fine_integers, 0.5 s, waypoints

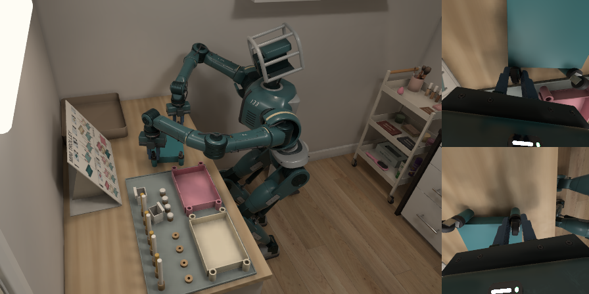R 442 -124 55, 0 -1 -100, -99 -14 0, 24. L 576 111 54, 0 -1 -100, -97 26 0, 24. Base. Camera 592 1320 1049, -20 -76 -61, -98 21 7
44165,-12359,5500,23713,-20587,99,2400,57600,11122,5356,19097,-24882,71,2444,0,0,0

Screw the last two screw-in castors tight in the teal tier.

44189,-12456,5500,23621,-20693,99,4501,57561,11111,5385,19043,-24927,83,118,-1,6,0
